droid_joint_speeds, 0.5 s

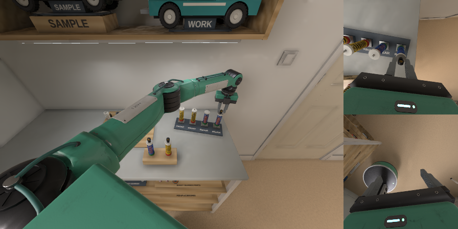R joints 12 78 -16 126 -102 93 -142, 413 -429 145, 0 0 -100, 0 -100 0, 110. L joints 85 6 -85 38 83 -89 -130, 796 89 160, -1 0 -100, 31 -95 0, 25. Torso joints 660. Base. Head 31 41. Camera 128 41 659, 64 38 -66, 51 -86 0

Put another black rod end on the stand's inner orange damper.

[0.00, 0.00, 0.00, 0.00, 0.00, 0.00, 0.00, 0.00, 0.04, 0.06, 0.02, 0.10, 0.00, -0.05, 0.06, 0.78, 0.000, 0.000, 0.000, 0.000, 0.00, 0.00]
